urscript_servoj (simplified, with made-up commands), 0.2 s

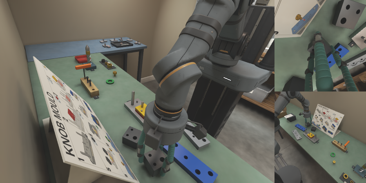R joints -27 15 50 87 -13 50 6, 618 161 852, 0 0 -100, -12 -99 0, 68. Torso joints 761. Base. Camera 833 315 1266, -52 -66 -55, -81 58 7
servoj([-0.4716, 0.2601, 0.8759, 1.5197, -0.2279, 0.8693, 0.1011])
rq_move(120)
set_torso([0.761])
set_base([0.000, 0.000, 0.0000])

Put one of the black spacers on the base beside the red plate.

servoj([-0.4535, 0.2545, 0.7602, 1.5650, -0.2528, 0.9557, 0.0411])
rq_move(141)
